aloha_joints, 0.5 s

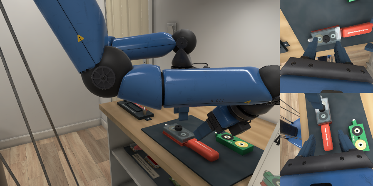R joints 22 18 73 38 -109 68, 496 -246 83, -7 66 -74, 99 11 0, 64. L joints -40 29 68 0 -97 -156, 483 -124 93, 0 0 -100, -28 -96 0, 48. Torso joints 810. Base. Camera 123 -668 364, 36 88 -30, 92 -38 -2
[-0.699, 0.504, 1.189, 0.001, -1.694, -2.728, 0.51, 0.393, 0.319, 1.267, 0.670, -1.907, 1.195, 0.68, 0.810, 0.000, 0.000, 0.000]

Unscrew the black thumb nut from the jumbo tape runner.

[-0.705, 0.495, 1.105, -0.007, -1.600, -2.713, 0.43, 0.390, 0.339, 1.121, 0.647, -1.823, 1.108, 0.55, 0.810, 0.000, 0.000, 0.000]
